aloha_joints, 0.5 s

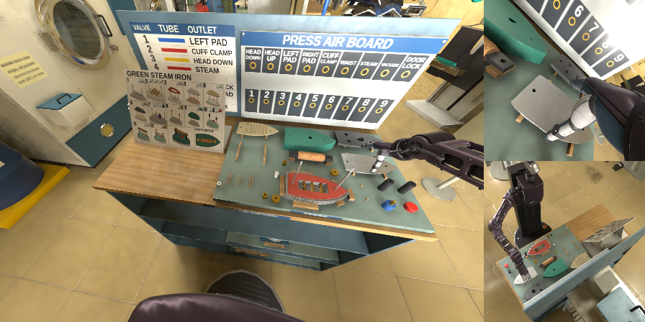R joints 98 54 -119 72 -88 34 -163, 614 -343 58, -1 0 -100, 100 8 -1, 81, tips 13 -2 104, 20 111 91, 3 118 95, -13 114 90, -29 99 77. Torso joints 728. Base. Head 14 50. Camera 126 16 516, 63 16 -76, 25 -97 0
[1.703, 0.939, -2.078, 1.249, -1.540, 0.596, -2.852, 1.00, 0.013, -0.002, 0.104, 0.020, 0.111, 0.091, 0.003, 0.118, 0.095, -0.013, 0.114, 0.090, -0.029, 0.099, 0.077, 0.728, 0.000, 0.000, 0.000, 0.250, 0.868]

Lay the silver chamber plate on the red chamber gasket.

[1.667, 0.913, -2.132, 1.227, -1.534, 0.516, -2.846, 1.00, 0.013, -0.003, 0.105, 0.021, 0.114, 0.088, 0.003, 0.118, 0.095, -0.013, 0.114, 0.090, -0.029, 0.100, 0.076, 0.728, 0.000, 0.000, 0.000, 0.250, 0.868]
